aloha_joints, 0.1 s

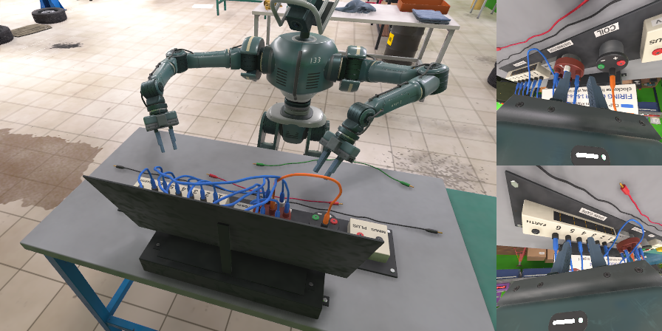R joints 91 69 -89 83 107 -61 -30, 567 -379 163, 45 38 -81, -65 76 0, 32. L joints 112 47 -114 101 94 -44 14, 563 154 175, 46 -38 -80, 64 77 1, 32. Torso joints 435. Base. Camera 1279 110 779, -73 -20 -65, -27 96 1
[1.954, 0.827, -1.994, 1.766, 1.648, -0.769, 0.243, 0.29, 1.596, 1.208, -1.550, 1.454, 1.874, -1.060, -0.531, 0.29, 0.435, 0.000, 0.000, 0.000]

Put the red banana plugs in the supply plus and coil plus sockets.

[1.980, 0.924, -2.006, 1.809, 1.787, -0.883, -0.013, 0.29, 1.614, 1.249, -1.557, 1.517, 1.873, -1.186, -0.603, 0.29, 0.434, 0.000, 0.000, 0.000]
